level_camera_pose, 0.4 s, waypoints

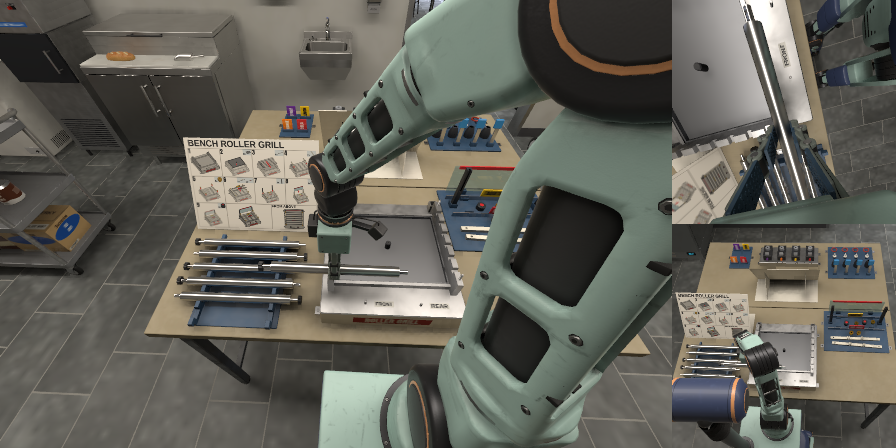R -3 540 327, -1 100 0, -5 0 -100, 24. Base. Head 3 50. Camera 715, 0 76 65, 100 0 0
R499635332499600500495500400024 B500500500 E500500

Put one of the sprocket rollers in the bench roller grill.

R529635337500600500496500400015
